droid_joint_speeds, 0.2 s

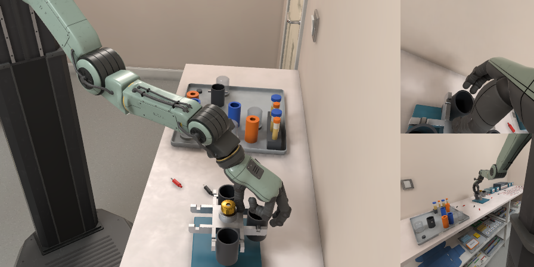R joints -18 41 53 11 -58 -18, 777 284 125, 0 0 -100, 84 55 0, 65, tips 20 12 149, 31 97 150, 8 97 150, -13 48 79. Torso joints 817. Base. Camera 1317 -233 883, -68 44 -58, 54 84 0

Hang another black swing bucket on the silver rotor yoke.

[-0.01, -0.04, 0.26, 0.00, -0.23, 0.01, 0.44, 0.000, 0.000, 0.000, 0.000, 0.000, 0.000, 0.000, 0.000, 0.000, 0.000, 0.000, 0.000, 0.000, 0.000, 0.000, 0.00]
